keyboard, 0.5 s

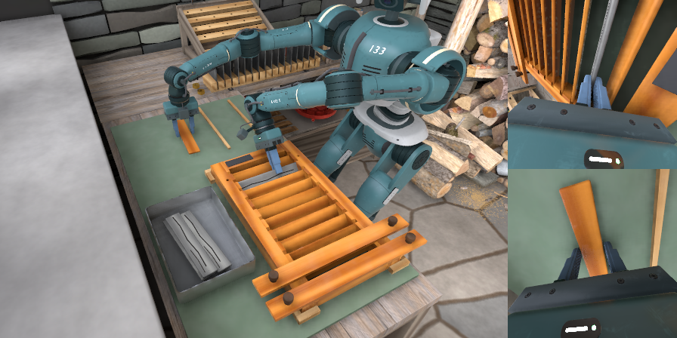R -250 720 1037, 0 100 -1, 92 0 40, 44. L 71 697 802, 30 77 -57, -36 64 68, 7. Base. Camera 1544, 0 66 76, 100 0 0

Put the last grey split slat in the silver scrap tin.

R> r1 x15 L> r1 w1 x7
